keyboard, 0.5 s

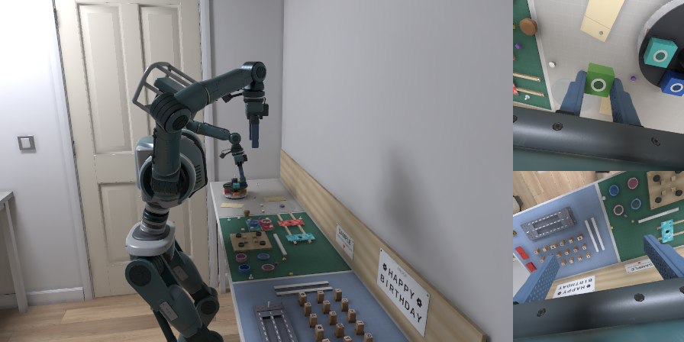R -9 238 1187, 0 100 0, -8 0 100, 110. L -77 595 1973, 19 97 -15, -6 16 99, 31. Base. Camera 1551, 0 27 96, 100 0 0

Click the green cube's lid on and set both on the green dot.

L> x31 B -11 28 6.5
